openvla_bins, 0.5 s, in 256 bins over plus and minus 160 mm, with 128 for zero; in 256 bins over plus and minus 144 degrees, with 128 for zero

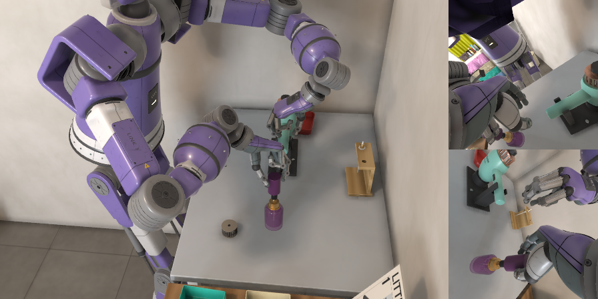R 130 75 1292, 30 93 23, 85 -37 37, 28, tips 15 23 124, 24 66 125, 6 65 126, -10 43 56. L 173 -49 1370, 5 76 65, 100 2 -10, 27, tips 15 -26 125, 24 -68 125, 6 -68 125, -10 -41 66. Base. Camera 1075, -5 -76 -65

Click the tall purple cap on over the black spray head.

130 154 150 129 129 127 31 129 141 122 127 121 126 127 121 125 128 128 128 128 128 128 128 128 128 72 128 128 128 128 128 128 128 128 128 128 128 128 128 128 128
